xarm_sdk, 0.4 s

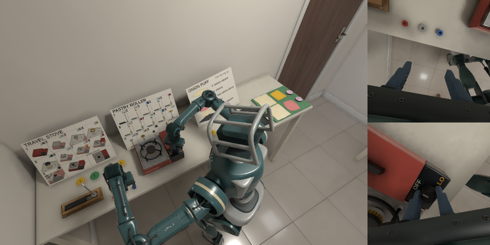R 381 41 95, 1 0 -100, -95 -31 -1, 29. L 401 397 162, 1 0 -100, -40 -92 -1, 69. Base. Camera -83 479 1101, 43 -49 -76, -79 -61 -5
right.set_servo_cartesian([381.5, 41.3, 94.8, -179.7, -0.1, -71.7])
right.set_gripper_position(223)
left.set_servo_cartesian([401.4, 397.0, 161.6, -179.7, -0.5, -23.7])
left.set_gripper_position(534)
base.move(0.0, 0.0, 0.0)

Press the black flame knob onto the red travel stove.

right.set_servo_cartesian([381.5, 41.4, 87.9, -179.7, -0.1, -71.7])
right.set_gripper_position(0)
